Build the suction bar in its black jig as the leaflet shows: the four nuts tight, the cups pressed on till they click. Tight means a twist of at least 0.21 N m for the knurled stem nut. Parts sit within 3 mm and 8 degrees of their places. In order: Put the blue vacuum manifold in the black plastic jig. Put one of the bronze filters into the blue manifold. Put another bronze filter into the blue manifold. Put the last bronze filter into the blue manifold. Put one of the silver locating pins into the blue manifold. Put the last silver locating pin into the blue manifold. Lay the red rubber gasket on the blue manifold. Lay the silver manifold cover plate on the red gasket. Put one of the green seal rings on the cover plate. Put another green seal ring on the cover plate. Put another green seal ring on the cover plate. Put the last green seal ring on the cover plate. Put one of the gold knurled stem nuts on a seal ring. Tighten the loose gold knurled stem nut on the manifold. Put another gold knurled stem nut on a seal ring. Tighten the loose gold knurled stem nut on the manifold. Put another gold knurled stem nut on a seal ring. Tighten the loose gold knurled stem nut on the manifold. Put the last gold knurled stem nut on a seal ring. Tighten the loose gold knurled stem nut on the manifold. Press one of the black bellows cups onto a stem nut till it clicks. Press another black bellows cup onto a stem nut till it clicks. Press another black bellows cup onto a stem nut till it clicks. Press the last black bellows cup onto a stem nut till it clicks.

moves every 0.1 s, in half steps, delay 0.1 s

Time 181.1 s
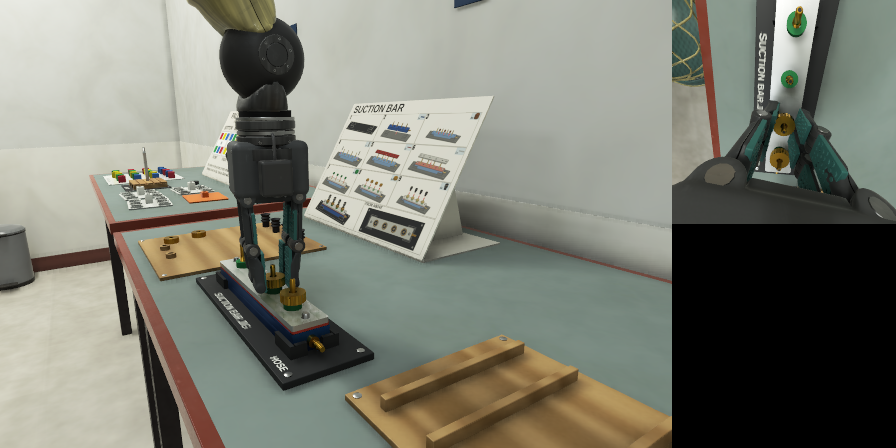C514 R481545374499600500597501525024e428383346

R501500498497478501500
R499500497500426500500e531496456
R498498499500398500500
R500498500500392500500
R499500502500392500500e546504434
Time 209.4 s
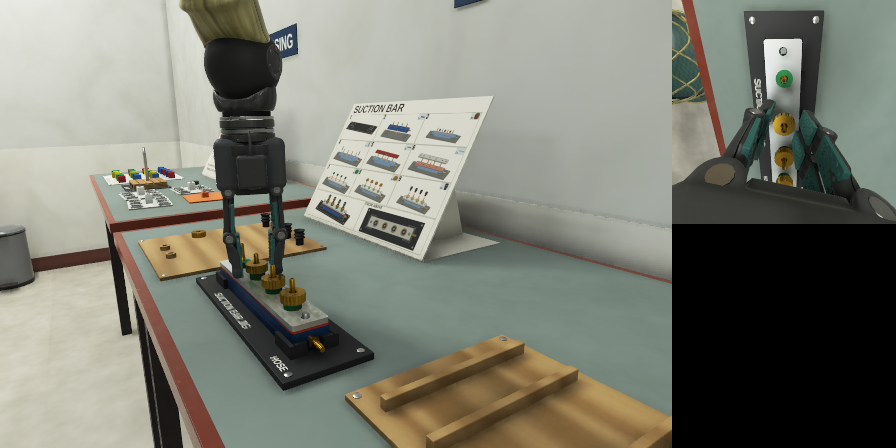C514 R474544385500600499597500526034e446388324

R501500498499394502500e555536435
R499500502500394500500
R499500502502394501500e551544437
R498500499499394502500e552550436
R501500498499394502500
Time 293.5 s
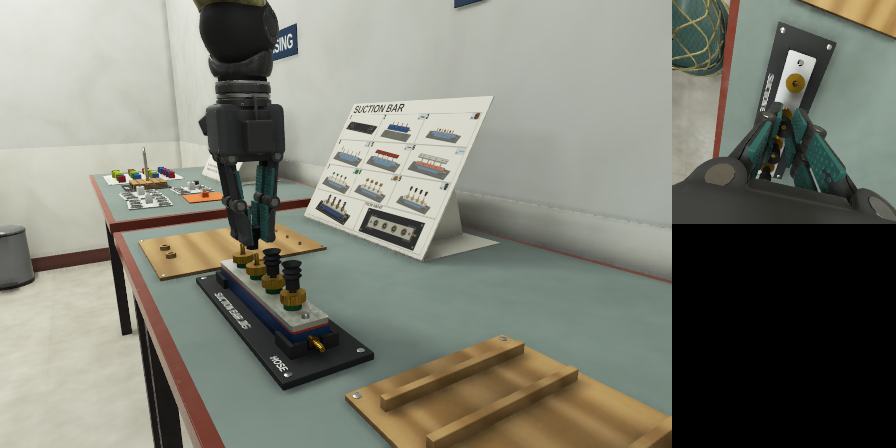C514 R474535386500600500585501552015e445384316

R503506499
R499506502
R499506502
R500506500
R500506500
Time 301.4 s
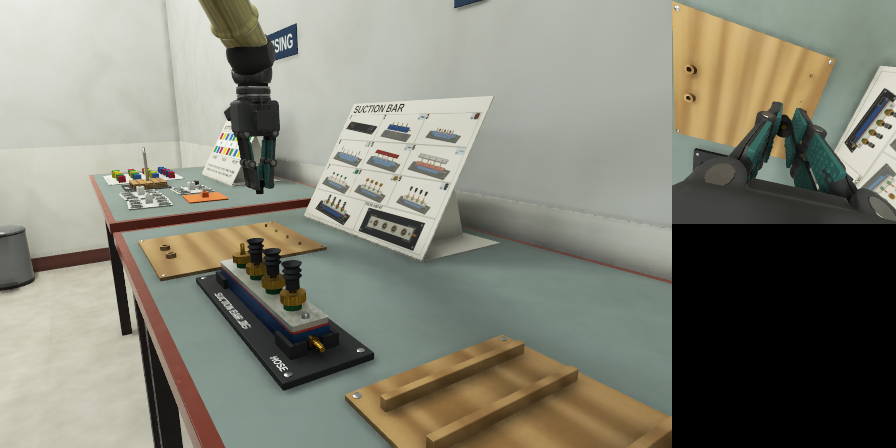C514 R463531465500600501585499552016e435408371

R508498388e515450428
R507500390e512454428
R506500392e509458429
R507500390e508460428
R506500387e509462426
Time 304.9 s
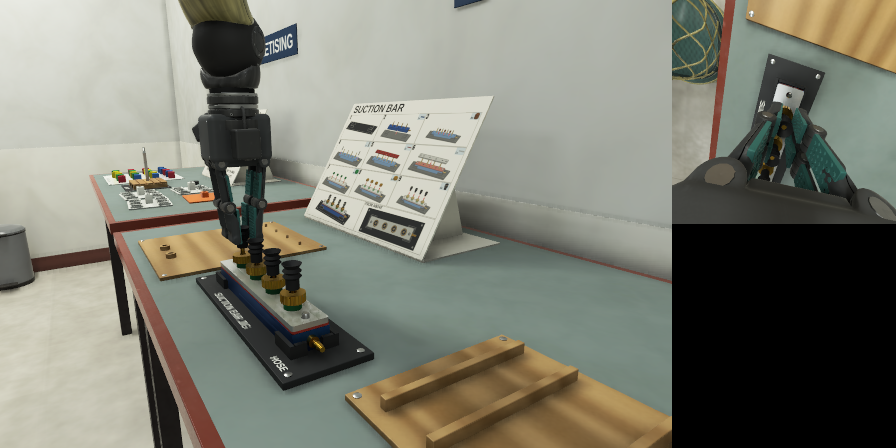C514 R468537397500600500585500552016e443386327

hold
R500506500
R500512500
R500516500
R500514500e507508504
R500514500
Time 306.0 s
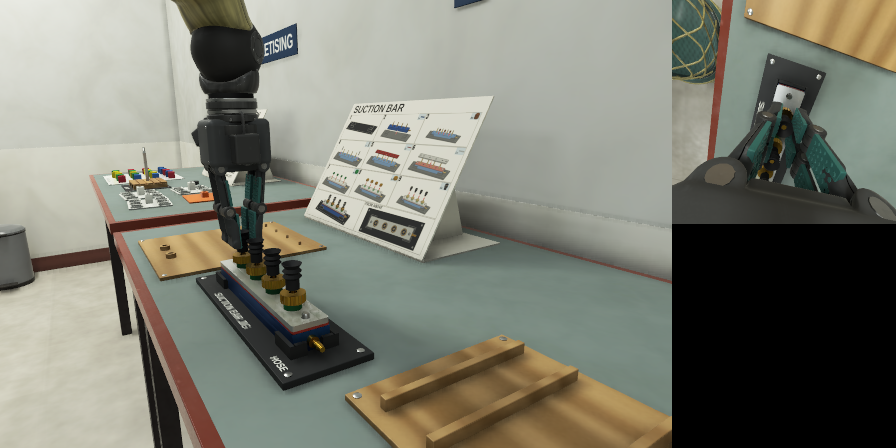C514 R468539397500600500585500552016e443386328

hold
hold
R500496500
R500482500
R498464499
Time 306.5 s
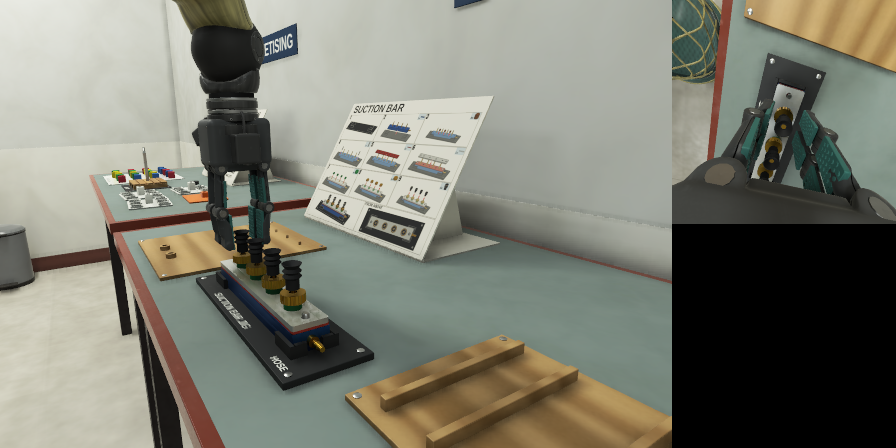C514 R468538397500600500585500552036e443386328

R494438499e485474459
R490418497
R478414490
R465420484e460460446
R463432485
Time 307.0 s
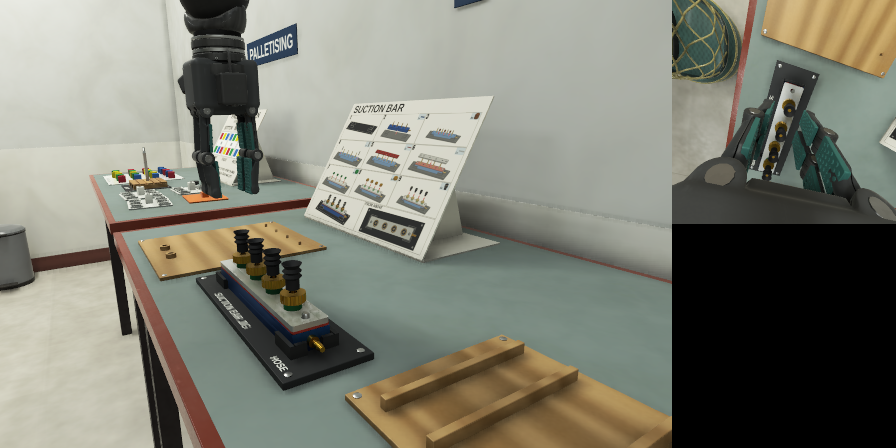C514 R464519395500600501585499552036e436378317

R470450484
R478466490499500502500
R484480495
R492492498
hold
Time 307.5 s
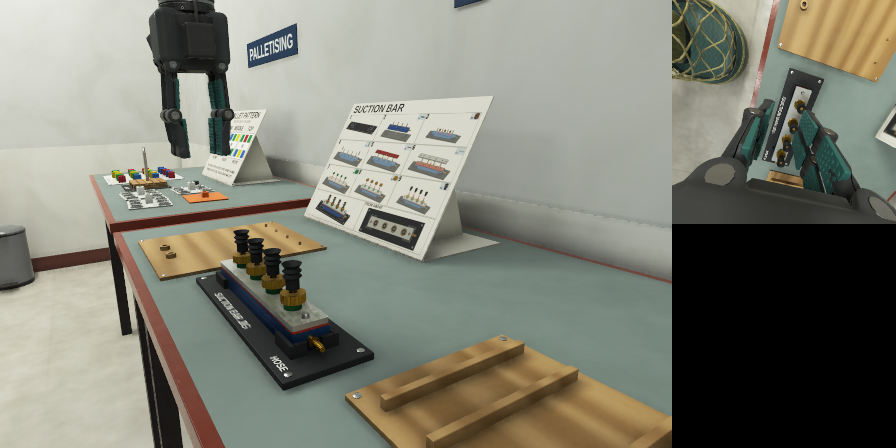C514 R457508392500600501585500552036e428371308

hold
hold
hold
hold
hold
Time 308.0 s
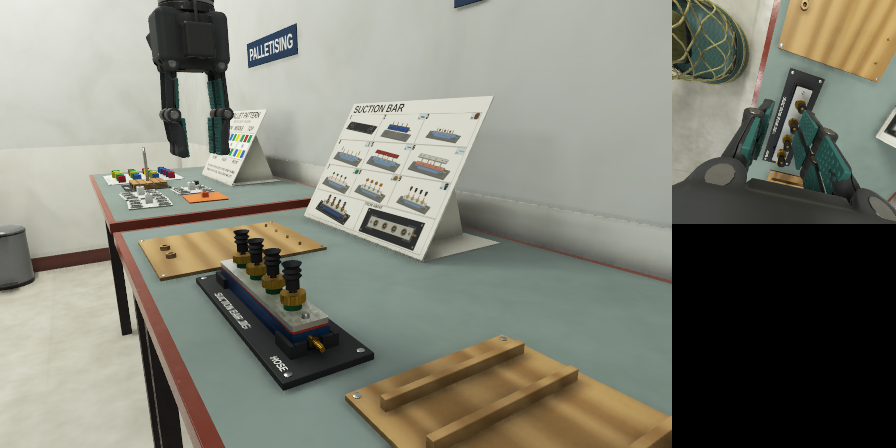C514 R457508392500600500585500552036e428371308

hold
hold
hold
hold
hold
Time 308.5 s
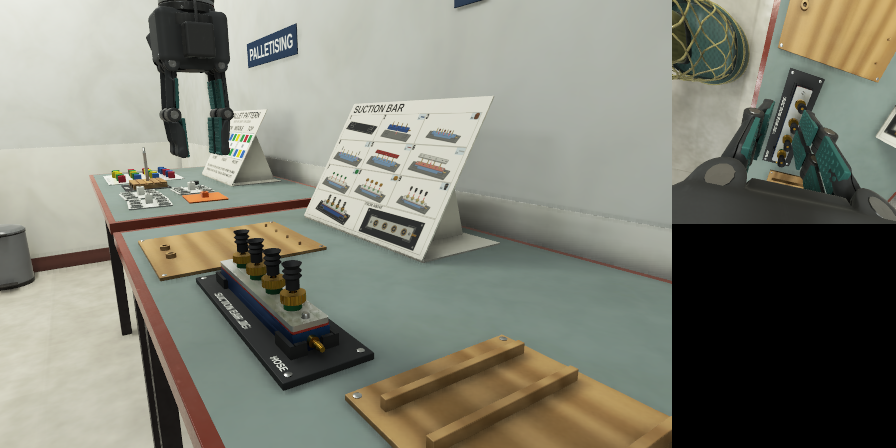C514 R457508392500600500585500552036e428371308

done
